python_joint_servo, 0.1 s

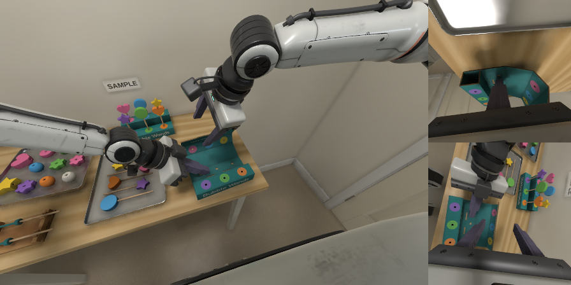R joints 113 39 -100 120 86 -66 -16, 466 -68 150, 40 26 -88, 89 11 43, 80. L joints 114 20 -135 113 111 -10 168, 405 -55 20, 8 -64 -77, 99 13 -1, 0. Torso joints 338. Base. Camera 146 -20 445, 65 -17 -74, -25 -97 0
right.servo_j([1.972, 0.688, -1.754, 2.091, 1.503, -1.153, -0.284])
right.gripper.move(0.080)
left.servo_j([1.991, 0.351, -2.349, 1.976, 1.940, -0.170, 2.928])
left.gripper.move(0.000)
torso.move(0.338)
base.move(0.000, 0.000, 0.000)

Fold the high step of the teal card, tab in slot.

right.servo_j([1.965, 0.612, -1.717, 1.884, 1.686, -1.223, -0.444])
left.servo_j([2.014, 0.383, -2.299, 1.992, 1.969, -0.233, 2.912])
